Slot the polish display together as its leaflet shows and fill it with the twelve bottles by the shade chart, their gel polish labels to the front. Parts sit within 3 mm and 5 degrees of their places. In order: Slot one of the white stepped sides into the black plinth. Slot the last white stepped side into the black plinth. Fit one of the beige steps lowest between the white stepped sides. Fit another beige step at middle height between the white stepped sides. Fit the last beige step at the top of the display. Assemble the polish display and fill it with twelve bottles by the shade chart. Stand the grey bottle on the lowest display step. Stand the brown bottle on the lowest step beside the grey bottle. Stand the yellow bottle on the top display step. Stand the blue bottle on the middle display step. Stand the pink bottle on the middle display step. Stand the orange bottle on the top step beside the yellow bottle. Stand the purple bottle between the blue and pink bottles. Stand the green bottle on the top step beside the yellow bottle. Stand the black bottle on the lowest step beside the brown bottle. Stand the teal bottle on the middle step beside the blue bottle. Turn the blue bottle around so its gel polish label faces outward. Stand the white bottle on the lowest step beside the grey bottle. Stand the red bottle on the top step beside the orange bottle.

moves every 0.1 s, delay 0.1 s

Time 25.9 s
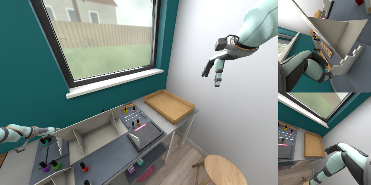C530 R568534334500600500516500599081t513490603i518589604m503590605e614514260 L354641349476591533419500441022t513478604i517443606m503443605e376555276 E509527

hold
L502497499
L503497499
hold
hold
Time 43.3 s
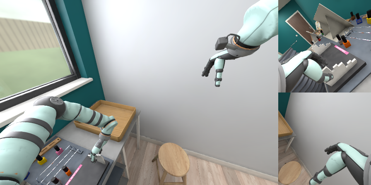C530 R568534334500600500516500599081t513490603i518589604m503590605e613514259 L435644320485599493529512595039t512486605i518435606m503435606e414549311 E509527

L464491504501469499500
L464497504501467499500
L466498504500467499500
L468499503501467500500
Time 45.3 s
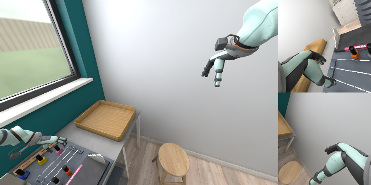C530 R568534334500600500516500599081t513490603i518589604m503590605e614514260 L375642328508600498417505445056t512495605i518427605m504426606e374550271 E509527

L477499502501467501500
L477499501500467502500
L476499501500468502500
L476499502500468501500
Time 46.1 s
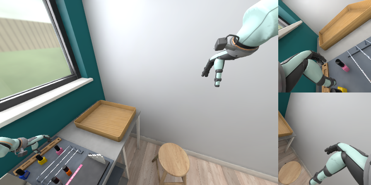C530 R568534334500600500516500599081t513490603i518589604m503590605e614514260 L352642331503600503503503400056t512495605i518427605m504426606e371545263 E509527

L474504504499468502500
L474508504499468502500
L474511505499467501500
L476519504499467501500
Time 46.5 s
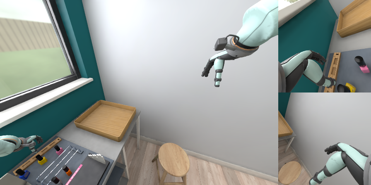C530 R568534334500600500516500599081t513490603i518589604m503590605e614514260 L339645332501600503551502414056t512495605i518427605m504426606e372548266 E509527

L480525504499469501500
L487527502499472501500
L495525502499478501500
L499516501499487501500
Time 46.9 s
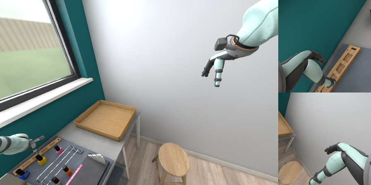C530 R568534334500600500516500599081t513490603i518589604m503590605e614514260 L330656333501600501585500447056t512495605i518427605m504426606e376559275 E509527

L501506501499495501500
hold
hold
hold
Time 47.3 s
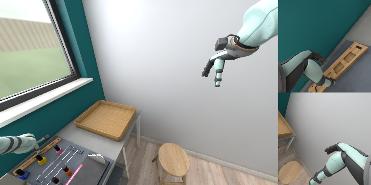C530 R568534334500600500516500599081t513490603i518589604m503590605e614514259 L329660333500600500591500458056t512495605i518427605m504426606e378564279 E509527

hold
hold
hold
L502498499
hold
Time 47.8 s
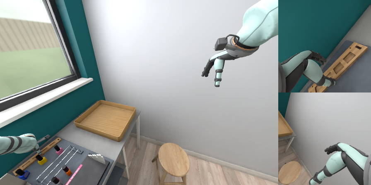C530 R568534334500600500516500599081t513490603i518589604m503590605e614514260 L329661334500600500591500458056t512495605i518427605m504426606e378564279 E509527

L502497499
hold
hold
L501506499
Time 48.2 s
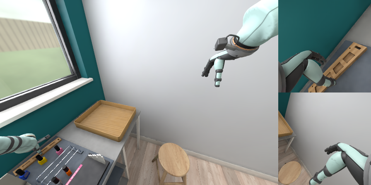C530 R568534334500600500516500599081t513490603i518589604m503590605e614514260 L329660334500600500591500458056t512495605i518427605m504426606e378564279 E509527

L502514498500499500500
L502515498
L501511499
L500505499
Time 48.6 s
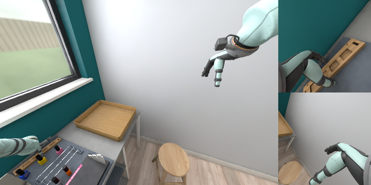C530 R568534334500600500516500599081t513490603i518589604m503590605e614514260 L330667333500600500591500458056t512495605i518427605m504426606e380570280 E509527

L501501499
L501499499
hold
hold
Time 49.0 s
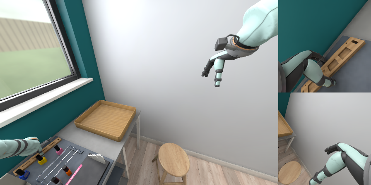C530 R568534334500600500516500599081t513490603i518589604m503590605e614514260 L330668334500600500591500458056t512495605i518427605m504426606e380571281 E509527

Lt502487500i500510500m500511500
hold
hold
hold
Lt501492499i499504500m500505498
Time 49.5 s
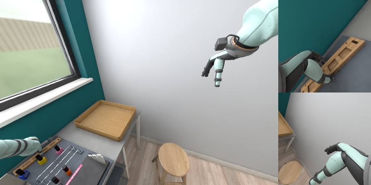C530 R568534334500600500516500599081t513490603i518589604m503590605e614514260 L329668334500600500591500458038t514486605i518435605m504435606e380571281 E509527

Li499506500m500506498
Li499508500m500508497
Li500509500m500508498
Li500509499m500508498
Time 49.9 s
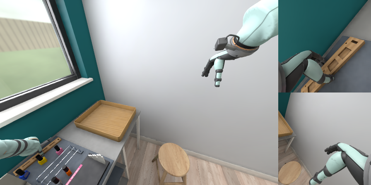C530 R568534334500600500516500599081t513490603i518589604m503590605e614514260 L330668334500600500591500458037t514486605i517437606m503437605e380571281 E509527

hold
hold
L501487499
L501474499
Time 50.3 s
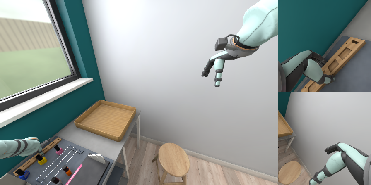C530 R568534334500600500516500599081t513490603i518589604m503590605e614514260 L330667334500600500591500458037t514488605i517439606m503439605e380571280 E509527

L501461499
L502451498
L502447498
L501448498
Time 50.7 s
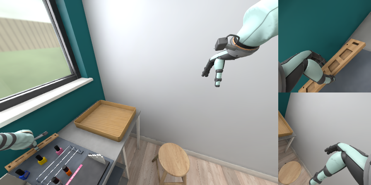C530 R568534334500600500516500599081t513490603i518589604m503590605e614514259 L330650334499600500591501459037t515488605i517439606m503439605e376558276 E509527

L501455499
L501466499
L501480500
hold
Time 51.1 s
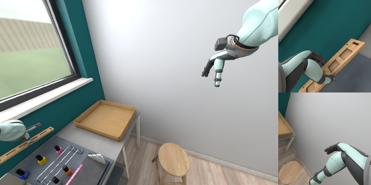C530 R568534334500600500516500599081t513490603i518589604m503590605e614514260 L329633334500600500591500458037t515488605i517439606m503439605e373546268 E509527

hold
hold
B497500500
B489502500
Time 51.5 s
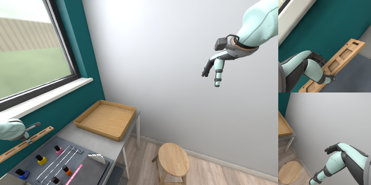C530 R568534334500600500516500599081t513490603i518589604m503590605e614514259 L330633333500600500591500458037t515488605i517439606m503439605e373545267 E509527

B478504500
B467506500
B456508500
B448509500
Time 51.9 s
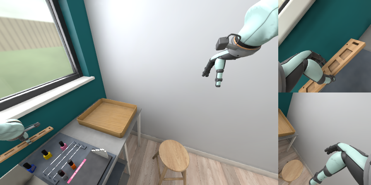C530 R568534333500600500516500599081t513490603i518589604m503590605e613514257 L329633332500600500591500459037t515488605i517439606m503439605e372544265 E509527

B442510500
B439511500
B438511500
B438511501
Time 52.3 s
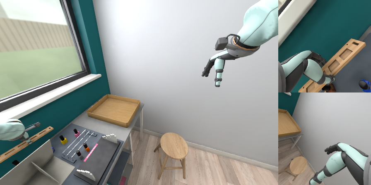C530 R568533334500600500516500599081t513490603i518589604m503590605e615514263 L329633334500600500591500458037t515488605i517439606m503439605e374545271 E509527

B441511501
B447510500
B455508500
L502498501 B464506500
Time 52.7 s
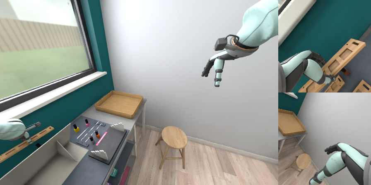C530 R568533335500600501516499599081t513490603i518589604m503590605e615514262 L330633335500600500591500458037t515488605i517439606m503439605e374545270 E509527

B475504500
B486502500
hold
hold
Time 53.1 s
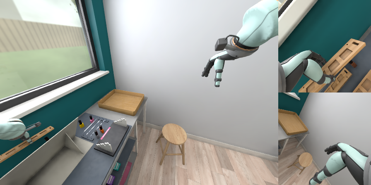C530 R569533335500600501516499599081t513490603i518589604m503590605e614514261 L330633334500600500591500458037t515488605i517439606m503439605e374545269 E509527

hold
hold
hold
hold
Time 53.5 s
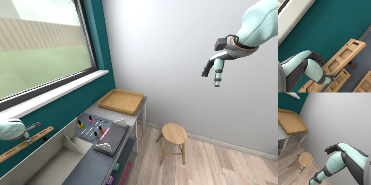C530 R568534334500600500516500599081t513490603i518589604m503590605e614514259 L329633333500600500591500458037t515488605i517439606m503439605e373545267 E509527

hold
hold
hold
L504488502
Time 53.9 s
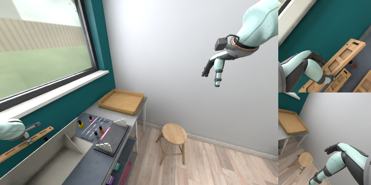C530 R568534335500600500516500599081t513490603i518589604m503590605e614514260 L330633334500600500591500458037t515488605i517439606m503439605e373545268 E509527

L508477506
L519477517
L530481528
L536487535501499500500
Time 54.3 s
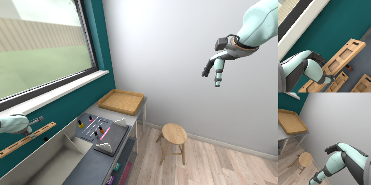C530 R568534334500600500516500599081t513490603i518589604m503590605e614514260 L337625342500600500591500458037t515488605i517439606m503439605e374543269 E509527

L537491537
L537493538501499499500
L537494537501499499500
L537494536501499499500
